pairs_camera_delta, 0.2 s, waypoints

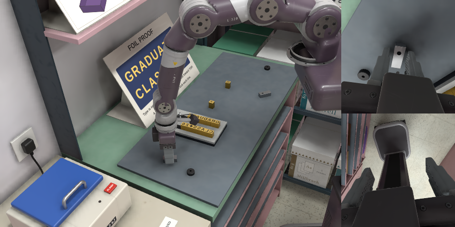R 683 -225 1240, 7 79 61, 100 -4 -6, 94. L -5 139 1271, 6 79 61, -2 -61 79, 30. Base. Camera 1783, -7 -79 -61

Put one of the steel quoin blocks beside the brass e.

R: position x=+0 y=+0 z=+0 | L: position x=+0 y=+0 z=+0 grip=-30 | base forward=+0 left=+0 turn_left=+0.0
